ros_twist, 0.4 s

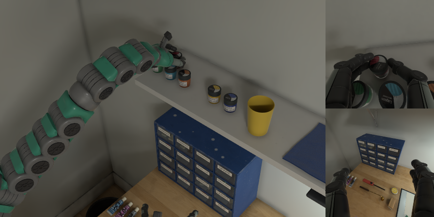R 526 -231 1168, 83 43 -36, 48 -87 6, 126, tips 0 -75 146, 12 74 147, -12 74 147. L 899 100 1362, 84 17 -51, 6 -97 -23, 31, tips 0 24 146, 12 -20 146, -12 -28 147. Camera 69 -754 2204, 49 56 -67, 72 -69 -5

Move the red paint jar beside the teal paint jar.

right_twist: {linear: {x: 0.000, y: 0.000, z: 0.000}, angular: {x: 0.00, y: 0.00, z: 0.00}}
right_gripper: {position: 0.126}
right_thumb: {thumb_x: 0.000, thumb_y: 0.000, thumb_z: 0.000}
right_index: {index_x: 0.000, index_y: 0.000, index_z: 0.000}
right_middle: {middle_x: 0.000, middle_y: 0.000, middle_z: 0.000}
left_twist: {linear: {x: 0.001, y: 0.000, z: -0.006}, angular: {x: 0.00, y: 0.01, z: 0.01}}
left_gripper: {position: 0.017}
left_thumb: {thumb_x: 0.000, thumb_y: 0.000, thumb_z: 0.000}
left_index: {index_x: 0.000, index_y: 0.000, index_z: 0.000}
left_middle: {middle_x: 0.000, middle_y: 0.000, middle_z: 0.000}
